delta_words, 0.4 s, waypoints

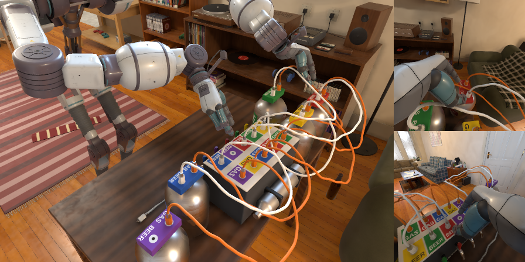R 104 532 690, 54 83 -15, -14 -9 -99, 23, tips 21 28 153, 22 88 155, 9 55 88. L 430 480 915, 49 80 -34, -52 -4 -85, 25, tips 22 -27 153, 22 -91 155, 9 -55 94. Base. Camera 781, -1 63 78, 100 1 0

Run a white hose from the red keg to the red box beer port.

R left 81 up 14 near 9 tipnear 4 ccw 5 tipleft 13 open 2t500499500i500501500m500500503 L left 35 up 65 away 39 tipaway 7 cw 14 close 2t499500500i500502500m500500500 B500500500
